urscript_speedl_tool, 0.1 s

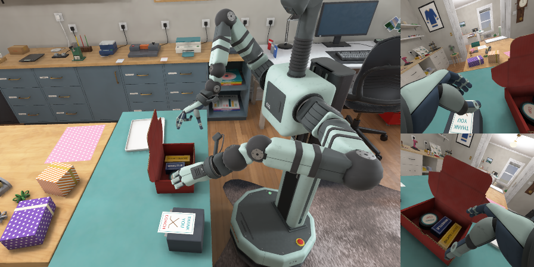R -67 610 851, -7 88 -47, -99 -12 -8, 81, tips 13 -11 103, 21 89 104, 5 90 106, -8 34 55. L -71 565 521, -34 82 47, 90 13 43, 32, tips 12 -17 105, 18 -61 105, 3 -62 105, -10 -62 102. Base. Camera 788, -2 60 80, 100 4 0

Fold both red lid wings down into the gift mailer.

speedl(in_tool([0.008, -0.003, 0.002, 0.00, 0.00, 0.00]), a=5) # right
rq_move(0) # right
set_thumb([0.000, 0.000, 0.000]) # right
set_index([0.000, 0.000, 0.000]) # right
set_middle([0.000, 0.000, 0.000]) # right
set_ring([0.000, 0.000, 0.000]) # right
speedl(in_tool([-0.008, 0.001, -0.004, 0.00, 0.00, 0.00]), a=5) # left
rq_move(153) # left
set_thumb([0.000, 0.000, 0.000]) # left
set_index([0.000, 0.000, 0.000]) # left
set_middle([0.000, 0.000, 0.000]) # left
set_ring([0.000, 0.000, 0.000]) # left
set_base([-0.104, 0.245, -0.49])
